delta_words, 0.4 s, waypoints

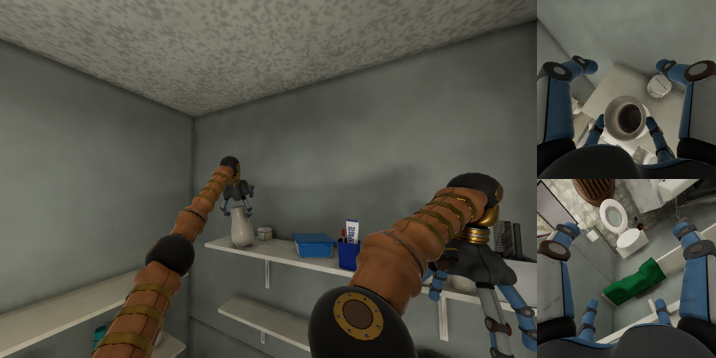R 409 282 424, -9 99 7, 33 -3 94, 195, tips 0 -110 179, 109 0 179, 0 109 179, -109 0 179. L -154 70 1008, 2 62 79, 72 -56 42, 137, tips 0 79 179, 78 0 180, -6 -77 178, -83 -10 178. Camera 2155, 0 -6 100, 100 0 0

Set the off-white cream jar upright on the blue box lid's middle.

R right 1 near 1 tipaway 0 L right 1 up 5 away 2 tipaway 0 open 11t500504500i505500499m505493501r489502499
